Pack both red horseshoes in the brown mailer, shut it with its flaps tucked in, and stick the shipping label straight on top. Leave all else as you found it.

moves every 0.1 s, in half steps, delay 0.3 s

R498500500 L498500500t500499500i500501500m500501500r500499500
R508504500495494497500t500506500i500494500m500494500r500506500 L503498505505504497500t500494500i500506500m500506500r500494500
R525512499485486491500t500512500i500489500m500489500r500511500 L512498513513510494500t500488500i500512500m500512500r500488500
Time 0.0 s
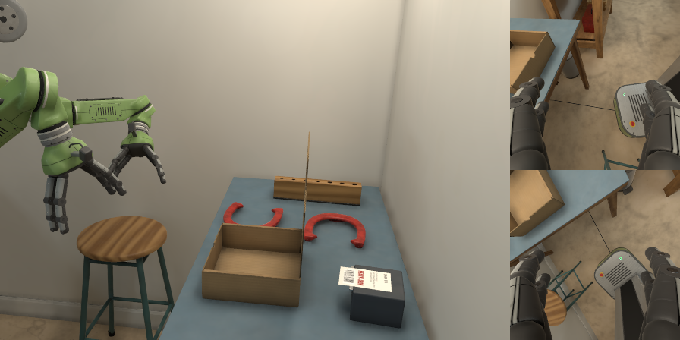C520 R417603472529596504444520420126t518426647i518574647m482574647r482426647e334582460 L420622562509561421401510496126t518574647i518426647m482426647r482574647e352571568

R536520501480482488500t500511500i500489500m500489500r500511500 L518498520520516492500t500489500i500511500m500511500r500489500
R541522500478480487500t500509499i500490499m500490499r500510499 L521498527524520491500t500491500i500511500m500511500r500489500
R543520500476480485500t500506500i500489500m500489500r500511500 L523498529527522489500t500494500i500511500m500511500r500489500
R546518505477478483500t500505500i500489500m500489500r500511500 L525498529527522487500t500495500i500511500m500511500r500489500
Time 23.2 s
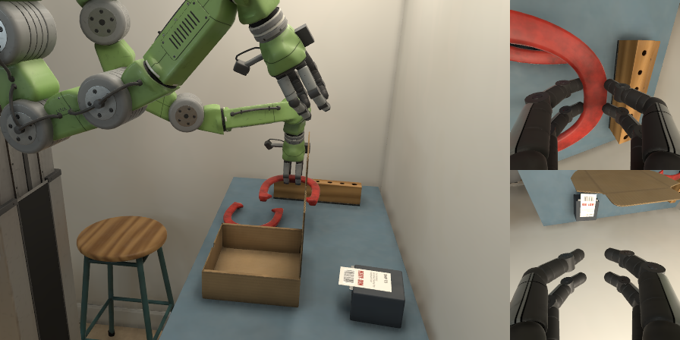C520 R524543457554582521506471596025t518479646i518521647m482521647r482479647e436543458 L532634602507594534517466592023t519519645i518480646m482479646r482518645e453576573

hold
hold
hold
hold
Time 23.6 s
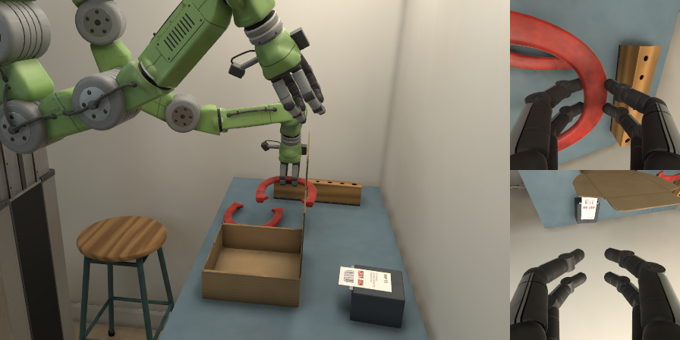C520 R528545457553582521506471596025t518479646i518521647m482521647r482479647e436543458 L535636602505594534517466592023t519519645i518480646m482479646r482518645e453576573

hold
hold
hold
Lt499476490i500542472m500542472
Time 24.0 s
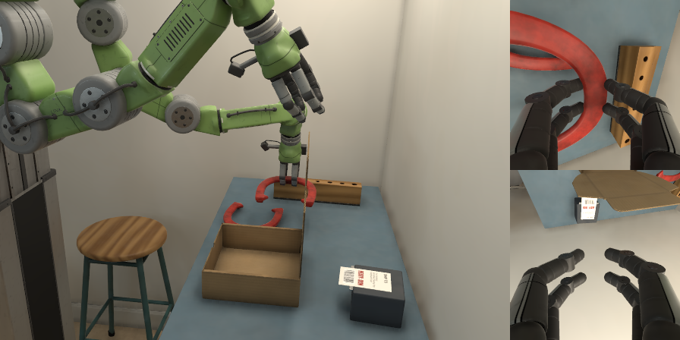C520 R525544457554582521506471596025t518479646i518521647m482521647r482479647e435543458 L533634602506594534517466592023t519519645i518480646m482479646r482518645e452576573

L485488495
L462482486
L438480471
L421478454
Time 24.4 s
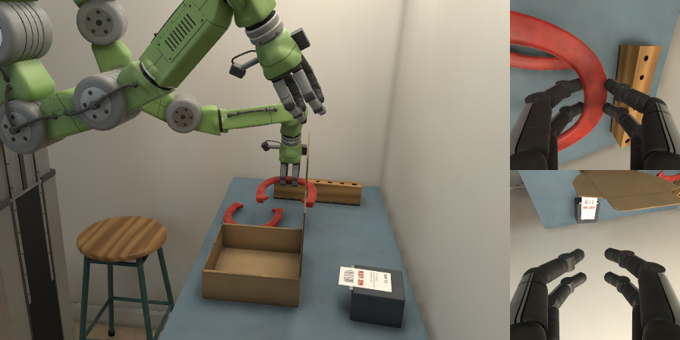C520 R527545457553582521506471596025t518479646i518521647m482521647r482479647e435543458 L534635602506594534517466592023t519519645i518480646m482479646r482519645e451577573

L418476439496498501500
L427474424
L440476413
L454480403495498503500
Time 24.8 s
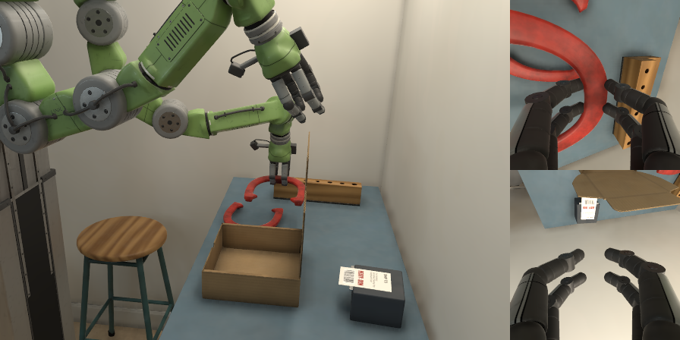C520 R526544458553582521506471596025t518479646i518521647m482521647r482479647e435543458 L521632596506594534516466592023t518519646i518480646m482480646r482519645e438582569

L467484400
L478488396
L485490393494498501500
L491492392
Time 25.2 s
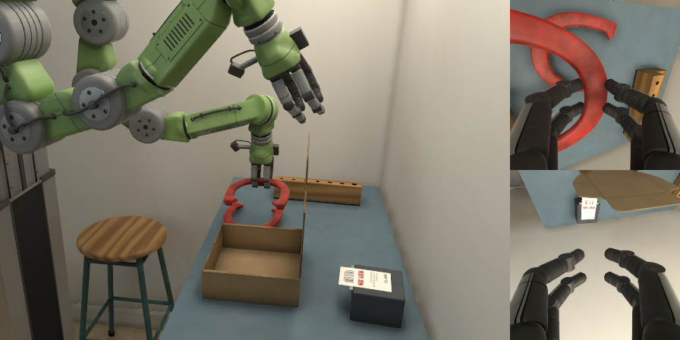C520 R526544457553582521506471596025t518479646i518521647m482521647r482479647e435543458 L509629577506594534515465593023t518519646i518480646m482480646r482519645e429582564

L495496391496498501500
L501500392496498501500
L505504395494498501500
L507506395
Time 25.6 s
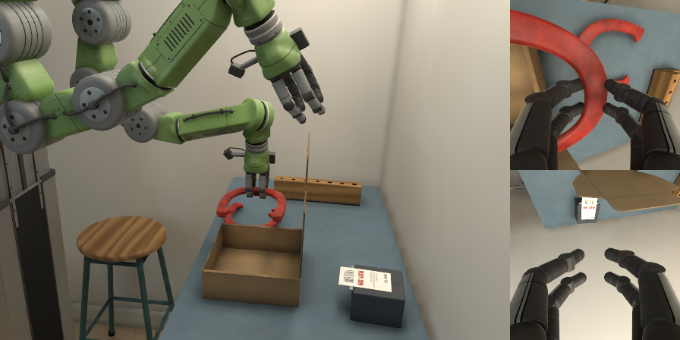C520 R526544457553582521506471596025t518479646i518521647m482521647r482479647e435543458 L507628556506594534514465593023t518519646i518480646m482480646r482519645e431579558

L507508405494498501500
L505506424
L502502449r501466484
L499496475
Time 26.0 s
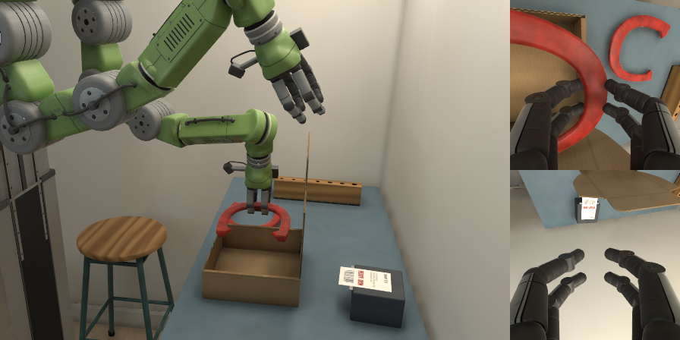C520 R526544457553582521506471596025t518479646i518521647m482521647r482479647e435543458 L508631533505594535513465593023t518519646i518480646m482480646r482519645e438575548

Le507506495
hold
hold
hold
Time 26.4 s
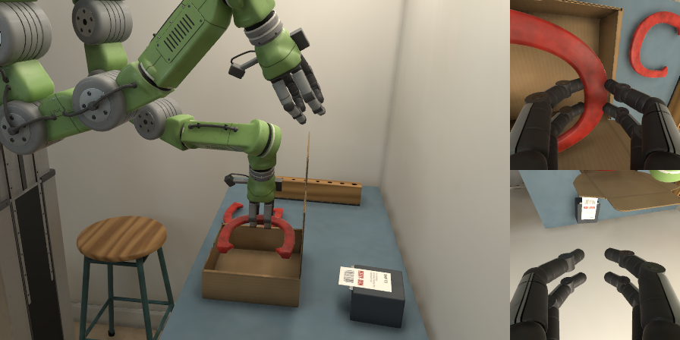C520 R526544457553582522506471596025t518479646i518521647m482521647r482479647e435543458 L509633524505594535513465593023t518519646i518480646m482480646r482519645e440574544

hold
hold
L498494502
hold
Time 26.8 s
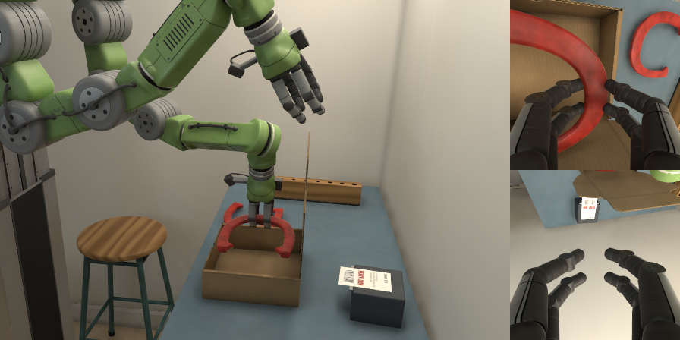C520 R526544457553582522506471596025t518479646i518521647m482521647r482479647e435543458 L509633524505594534513465593023t518519646i518480646m482480646r482519645e440574544

hold
hold
L499514504
L499540504496498501500
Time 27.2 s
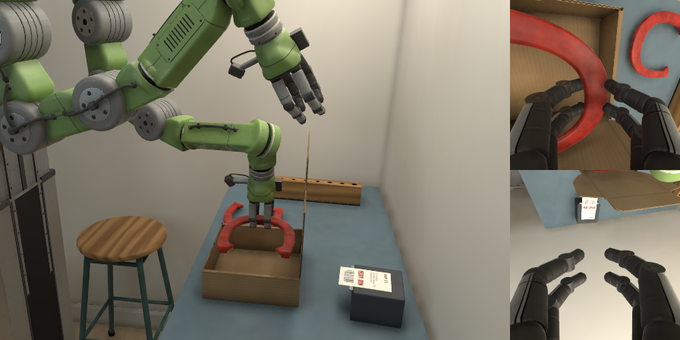C520 R526544457553582522506471596025t518479646i518521647m482521647r482479647e435543458 L509633525505594534513465593023t518519646i518480646m482480646r482519645e440574544

L497560504
L498566502
L498570502494500499500
L498568500
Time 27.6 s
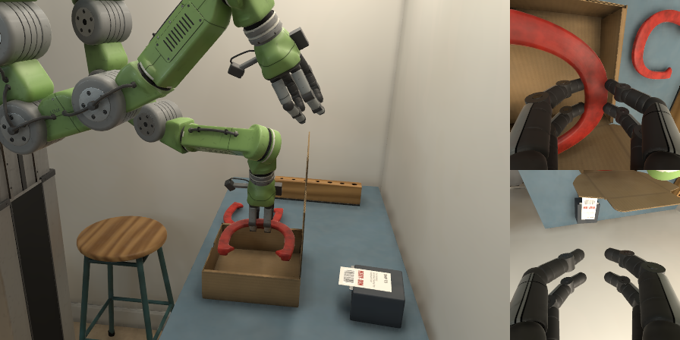C520 R526544457553582522506471596025t518479646i518521647m482521647r482479647e435543458 L509641525504594534512465593023t518520646i518481646m482480645r482519646e441576544

L496552499
L496540499500500498500t500481492i500533481m500533481r500473489
L498526500t500493498i500512495m500512495r500490497
L498514500t500501500i500499500m500499500r500500501
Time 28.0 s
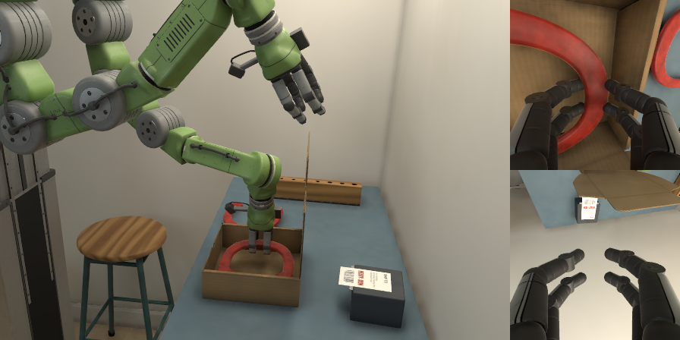C520 R526544457553582521506471596025t518479646i518521647m482521647r482479647e435543458 L509655525504594534512465593023t518520646i518481646m482480646r482519646e442579544

Lt500501500i500499500m500499500r500501500
Lt500501500i500499500m500499500r500501500
Lt500502500i500498500m500498500r500502500
L498500502t500506500i500494500m500494500r500506500
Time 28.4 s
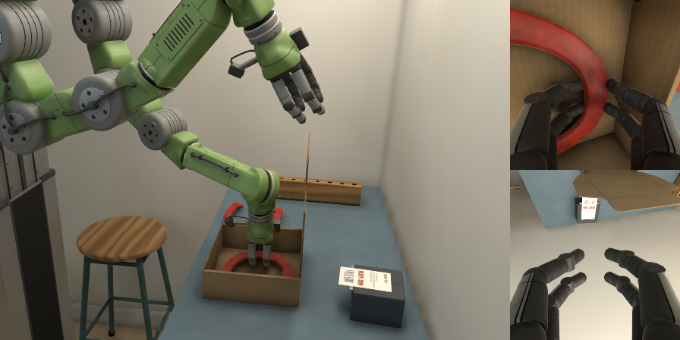C520 R525544457553582522506471596025t518479646i518521647m482521647r482479647e435543458 L510660525505593536511464593027t519522646i518479646m482478646r482521647e443579542

L498498502t500507500i500491501m500492501r500508500
Li500490501m500490501r500506500
L496498501t500502500i500490501m500491501r500503500
Li500491501m500492501
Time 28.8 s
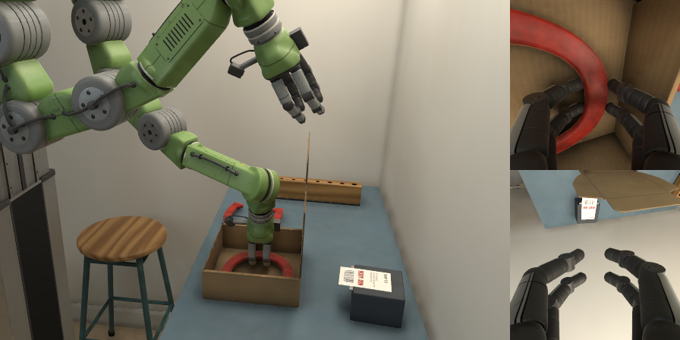C520 R526544457553582522506471596025t518479646i518521647m482521647r482479647e435543458 L510660525505594535512465593032t519526646i518478645m482477645r482525646e443580543

Lm500493501
hold
L496500501i500494501
L496480501
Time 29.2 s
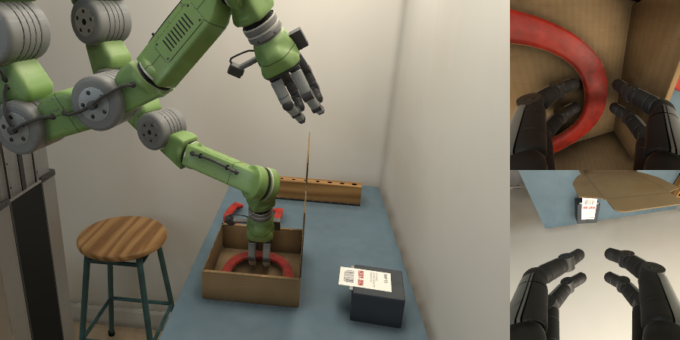C520 R526544457553582522506471596025t518479646i518521647m482521647r482479647e435543458 L510660525505594534512465593043t519529646i518471646m482471646r482529647e443580543

L496454501498500502500m500495501
L493426507487502504500i500501500m500502500
L486410518476504506500t500503500i500501500m500501500r500503500e472502539
L473412542470506508500i500502500m500502500
L465426564468508508500
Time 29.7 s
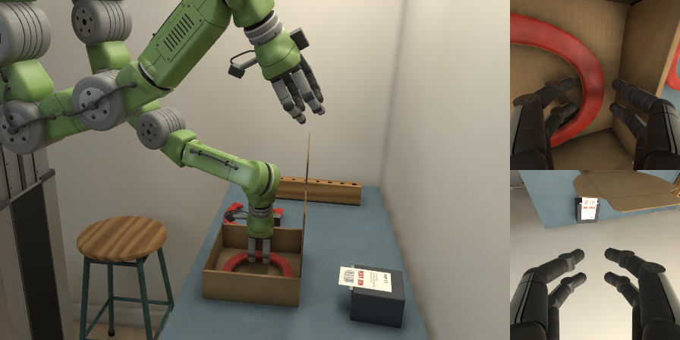C520 R526544457553582522506471596025t518479646i518521647m482521647r482479647e435543458 L509651525504595531512469594048t519529646i518466647m482466647r482529647e441579545

L466448587467506510500
L474470601467506510500
L483494607467506510500
L487512607466506508500
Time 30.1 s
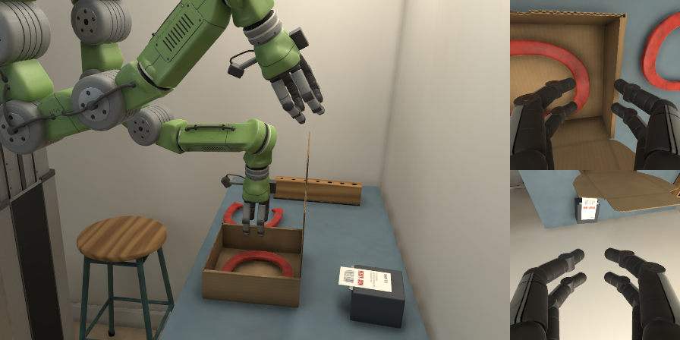C520 R525544457553582522506471596025t518479646i518521647m482521647r482479647e435543458 L504637534501599511518489598049t519532646i518468647m482468647r482532647e431580558

L490530604466506508500
L492546592466506506500
L495552566473506503500
L496550540479504502500
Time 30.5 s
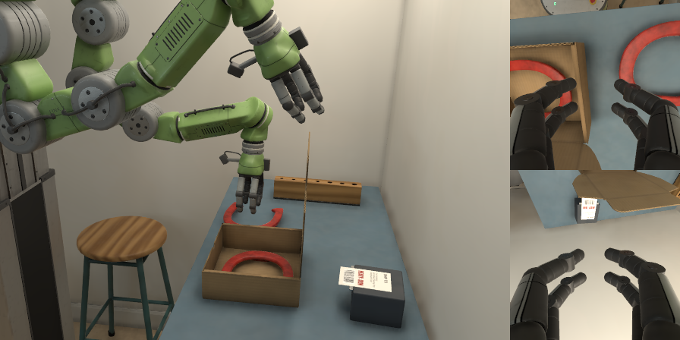C520 R526544457553582522506471596025t518479646i518521647m482521647r482479647e436543458 L500636555495599486522515596049t519532646i518468647m482468647r482532646e427582568

L496530518489502502500
hold
L496498499
hold
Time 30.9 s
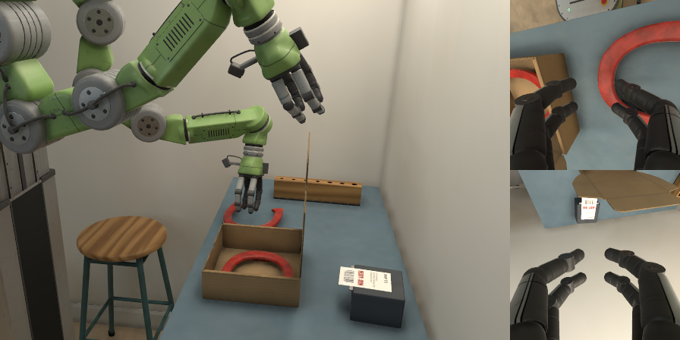C520 R526544457553582521506471596025t518479646i518521647m482521647r482479647e436543458 L500647567491594467525534591049t519532646i518468647m482468647r482532646e430584573

hold
hold
L496522501
L494544501
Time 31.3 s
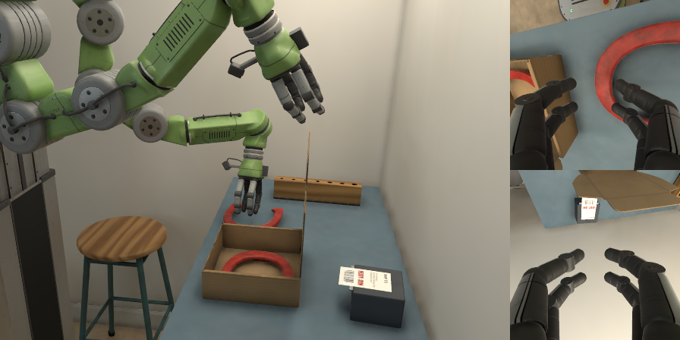C520 R526544457553582521506471596025t518479646i518521647m482521647r482479647e435543458 L499647567491594467525534591049t519532646i518468647m482468647r482532646e429584573

L494548499
L494540499
L496534499
L496528499t500498500i500503500m500503500r500497500
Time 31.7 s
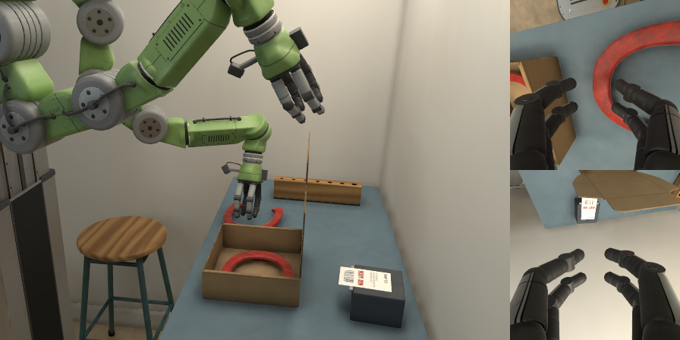C520 R526544457553582521506471596025t518479646i518521647m482521647r482479647e436543458 L499653568490594467525534591049t519532646i518468647m482468647r482532646e429586573

L498520502t500496500i500505500m500505500r500495500
L498516500t500496500i500505500m500505500
L496512499t500496501i500505500m500505500r500495500
Lt500497501i500505500m500505500r500496500
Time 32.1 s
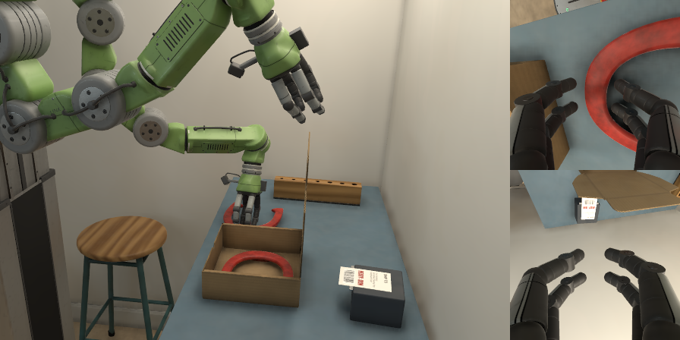C520 R526544457553582521506471596025t518479646i518521647m482521647r482479647e436543458 L499660567491594467525534591046t519531646i518469647m482469647r482531646e430587573

L495510495t500497501i500505500m500505500r500496501
L495510495t500497501i500505500m500505500r500496501
L495510497t500497501i500500499m500501500r500496501
L495510497t500497501r500495500
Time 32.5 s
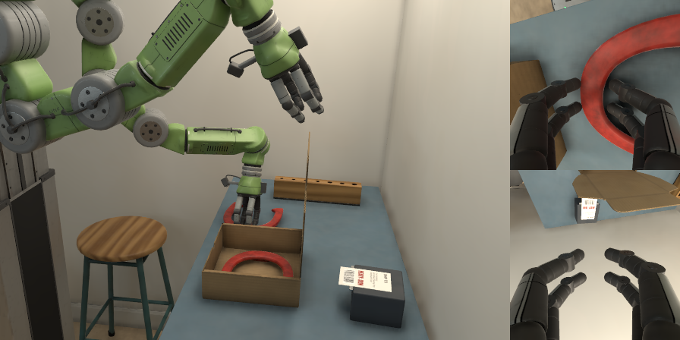C520 R525544457553582521506471596025t518479646i518521647m482521647r482479647e436543458 L499661568491594468525533591033t519523646i518475647m482475647r482524646e430588573

L495512497t500501500i500503499m500503499r500499499
Lt500491497i500521494m500521493r500484494
Lt500481491i500536484m500536483r500470485
Lt500474486i500544476m500544475r500461477
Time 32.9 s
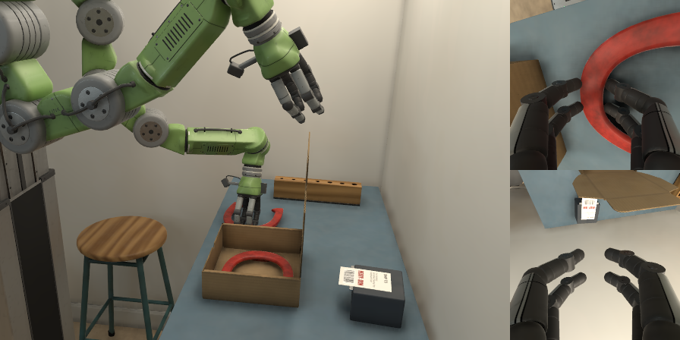C520 R525544457553582521506471596025t518479646i518521647m482521647r482479647e436543458 L499661568491594468525533591029t519519646i518474646m482475647r482520647e430588573

Lt500474487i500542478m500541477
Li500540479m500540478
L494506499
L494496499
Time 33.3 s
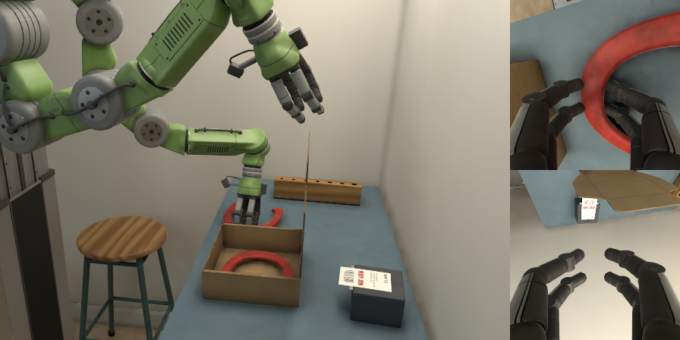C520 R525544457553582522506471596025t518479646i518521647m482521647r482479647e436543458 L499661567491594467525534591023t519518645i518478645m482479645r482519645e431588574

L494480499
L496450499
L500420500
L500406500t500472485i500538480m500538480r500459476
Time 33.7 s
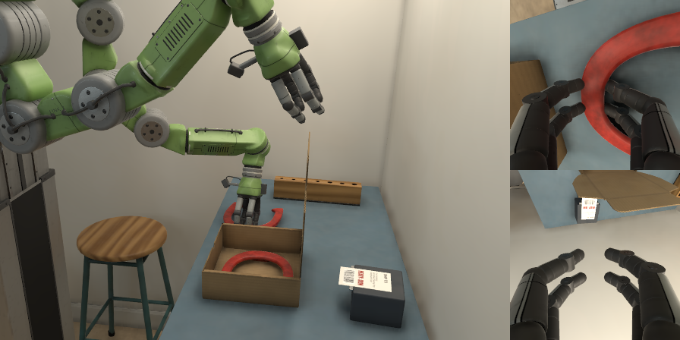C520 R526544457553582521506471596025t518479646i518521647m482521647r482479647e436543458 L499661567490594466525535590023t518518645i518479645m482480645r482519645e430588573

L500394502
L500404502
L502424502i500537481m500537481r500458475
L502456500
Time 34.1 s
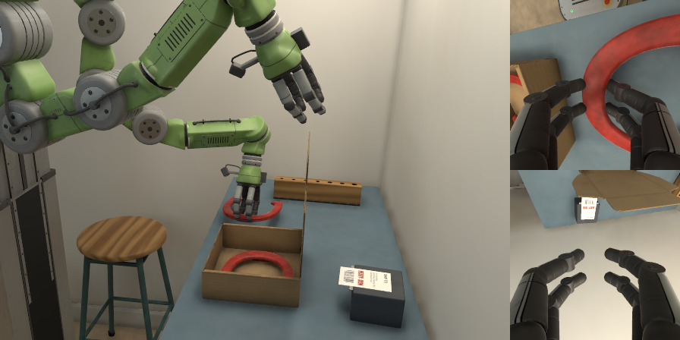C520 R526544457553582521506471596025t518479646i518521647m482521647r482479647e435543458 L498647567490593466524536590024t518520646i518480645m482481645r482520647e428583573

L502478500
hold
hold
R495510495498490498500 L499490473
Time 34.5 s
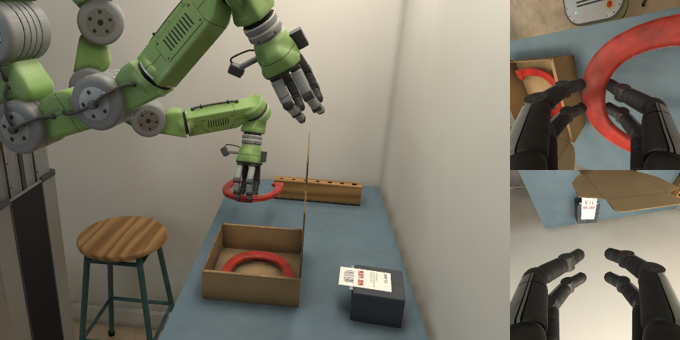C520 R526544457553582521506471596025t518479646i518521647m482521647r482479647e435543458 L498636568491593466524536590024t518520646i518480645m482481645r482520647e428580573

R495524493499480494500e503506495 L501488443504498499500e497510483
R496538489500470492500e495506493 L505486415504496499500t501470484i500536482m500536482r500458474e496510477
R496546487498464491500 L506484397504494499500e499504473
R495548485498462489500e500514490 L508484387504494499500e504496470
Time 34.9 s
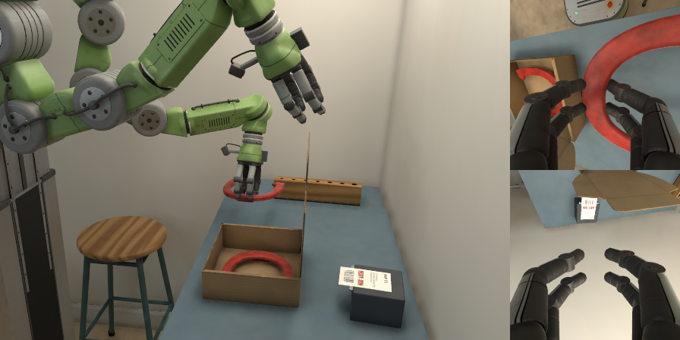C520 R526546457553582523501472596025t518479646i518521647m482521647r482479647e435545457 L499635564490593465524536590024t518520646i518481645m482481645r482520647e428580572

R496550489498462489500e496506491 L508486389504494499500e508496471
R496550491496462489500 L510484390503494496500e514494470
R493552493496462489500 L507486391502494498500
R493550493498462489500 L507488393502494498500
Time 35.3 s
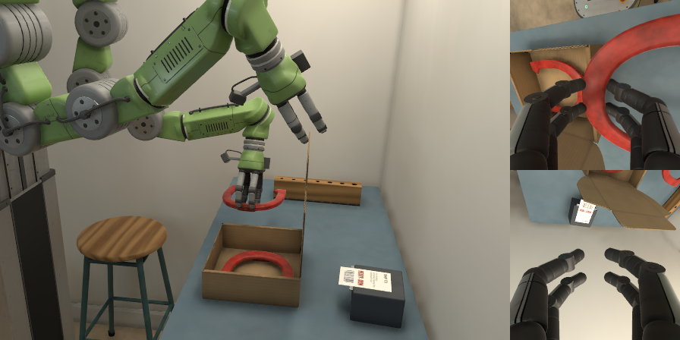C520 R526557455550578537471474592025t518479646i518521647m482521647r482479647e432547454 L501634540492594466520535591024t519520646i518480645m482481645r482520647e428581566

R495548493498460489500 L509488392502494498500
R496550497496460491500 L509488392504494499500
R496550499496462491500 L511486394504494499500
R496550501496462491500 L510486410
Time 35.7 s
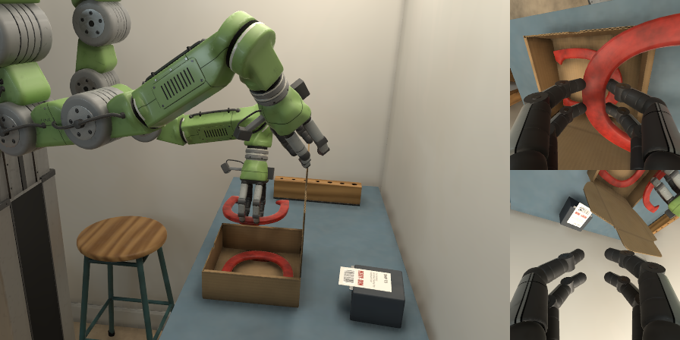C520 R525568454543576549445479581025t518479646i518521647m482521647r482479647e433552451 L503633516494593465516536592024t519520646i518480645m482481645r482520647e432580560

R497550504496462489500 L505488434502496498500
R499550506496462489500 L501490465
R500550510496462491500 L500490492
R504548513496462491500 Lm500535483r500457473
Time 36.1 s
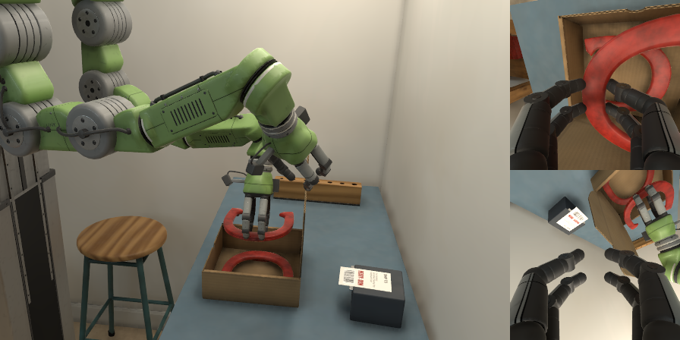C520 R525577454534575557425485565025t518479646i518521647m482521647r482479647e437554448 L505632498494594465514535593024t519520646i518480645m482481645r482520647e438577552

R506548513496462491500 L499492506504500499500
R506548513496462489500 L499492504506500499500
R506546513496464489500
R504540511496470491500
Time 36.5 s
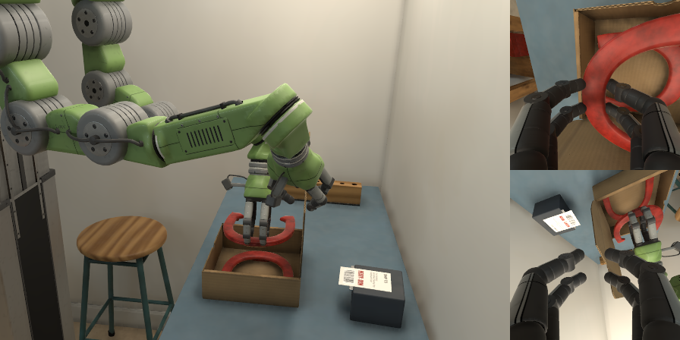C520 R526590456520574564408493538025t518479646i518521647m482521647r482479647e443555446 L505632495495593465513536593024t519520646i518480645m482481645r482520647e438577551

R502530511495476493500
R498514508496486497500 L495492503506500499500
Lt500470483i500536483
hold
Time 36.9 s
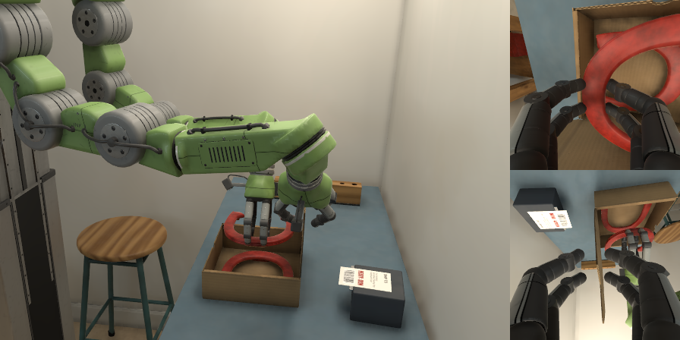C520 R528599458510575565401499516025t518479646i518521647m482521647r482479647e449555446 L505632495495594466513535593024t519520646i518480645m482481645r482520647e438577551

R496498501
hold
hold
L499492504
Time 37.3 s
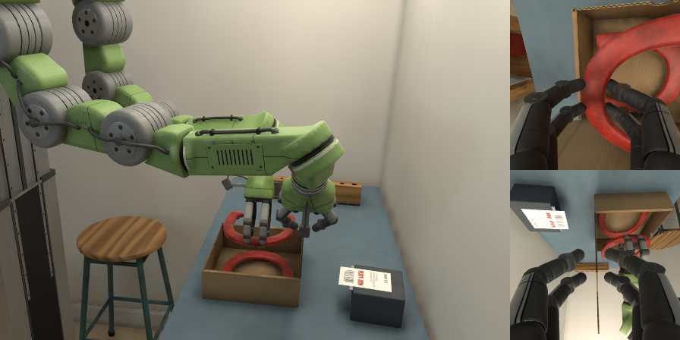C520 R528600458508575565401499513025t518479646i518521647m482521647r482479647e450555446 L505632495495594466513534593024t518520646i518480645m482481645r482520647e438577551

hold
R495494503
R493494503 L497492505
Lt500470483i499536483m499535484r499457472
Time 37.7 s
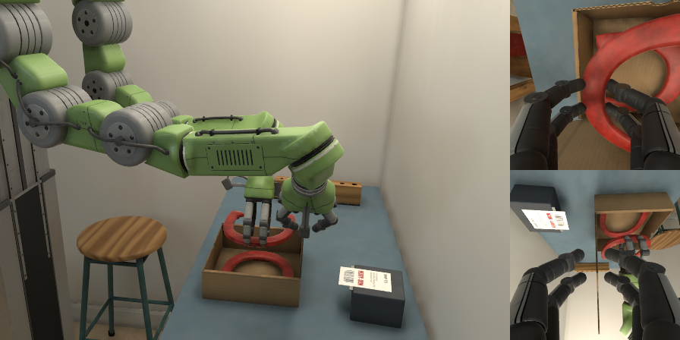C520 R528600458509575565401499514025t518479646i518521647m482521647r482479647e450555446 L505632495495594466513534593024t518520646i518480645m482481645r482520647e438577551

hold
hold
L504512501504496499500
L506536499504492499500t501470483i499536482m499536483r499458472
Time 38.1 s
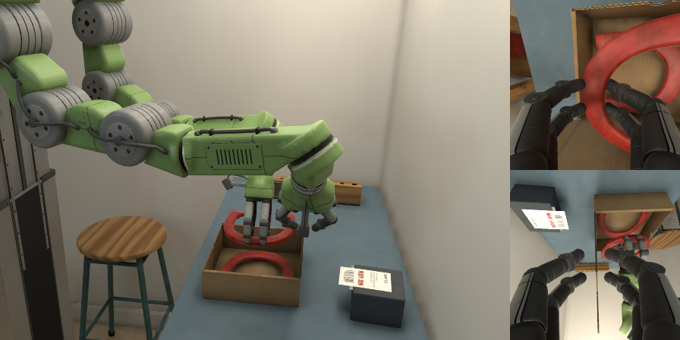C520 R528600458509576565401500514025t518479646i518521647m482521647r482479647e450555446 L505632496495594466513534593024t518520646i518480645m482480645r482520647e438577551

L504556501
L500564502i499537482m499537482r499459473
L499568504
L497566504
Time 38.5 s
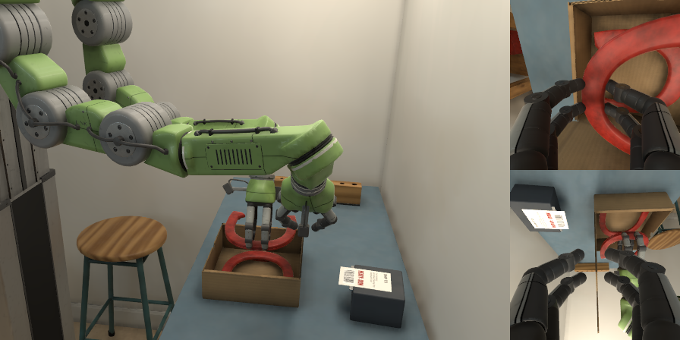C520 R528600458509576565401499514025t518479646i518521647m482521647r482479647e450555446 L506638495496594466510534594024t518519645i518479646m482480646r482519646e439579550

L498550502
L496536501500498498500t500477489i499529488m499529488r499467482
L498520502t500492497i500511497m500510497r500487495
L497512505t500501500i500500501m500500501r500501500
